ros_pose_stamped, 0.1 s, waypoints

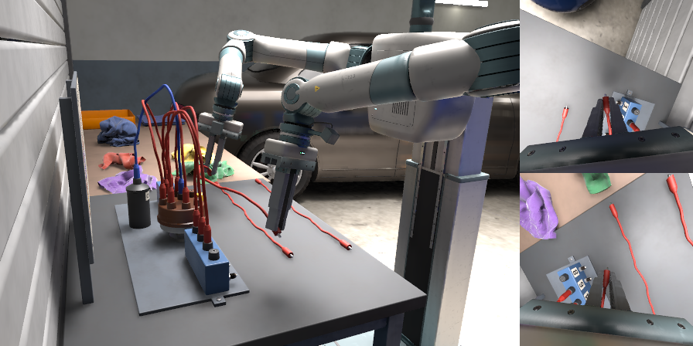R 616 -228 113, 21 -8 -97, -82 54 -22, 14. L 626 276 135, 25 10 -96, 85 46 27, 14. Base. Camera 964 982 471, -38 -88 -28, -92 39 2
right_pose: {position: {x: 0.6163, y: -0.2284, z: 0.1125}, orientation: {x: -0.474, y: 0.873, z: -0.086, w: 0.074}}
right_gripper: {position: 0.0140}
left_pose: {position: {x: 0.6262, y: 0.2764, z: 0.1347}, orientation: {x: 0.509, y: 0.850, z: 0.108, w: 0.083}}
left_gripper: {position: 0.0142}
base: {forward: 0.0000, left: 0.0000, turn_left: 0.000}

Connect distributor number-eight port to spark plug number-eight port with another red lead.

right_pose: {position: {x: 0.6178, y: -0.2406, z: 0.1268}, orientation: {x: -0.438, y: 0.888, z: -0.062, w: 0.127}}
right_gripper: {position: 0.0000}
left_pose: {position: {x: 0.6253, y: 0.2457, z: 0.1436}, orientation: {x: 0.466, y: 0.869, z: 0.084, w: 0.144}}
left_gripper: {position: 0.0001}
base: {forward: 0.0000, left: 0.0001, turn_left: 0.000}
